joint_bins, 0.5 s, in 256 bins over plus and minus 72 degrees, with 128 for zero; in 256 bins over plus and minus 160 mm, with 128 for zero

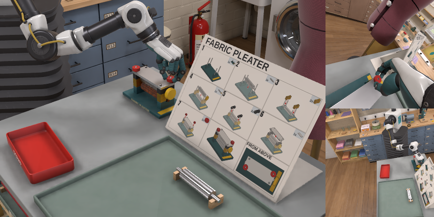R joints 21 26 95 12 -81 22, 530 -415 113, 0 0 -100, 93 -37 0, 17, tips 16 31 124, 25 63 125, 6 63 125, -10 40 61, -21 40 56. Torso joints 427. Base. Camera 430 -1702 786, 5 85 -52, 100 -6 0

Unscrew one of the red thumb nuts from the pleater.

129 141 125 168 133 86 5 127 122 130 129 133 129 128 132 129 128 129 126 127 129 126 128 128 128 128
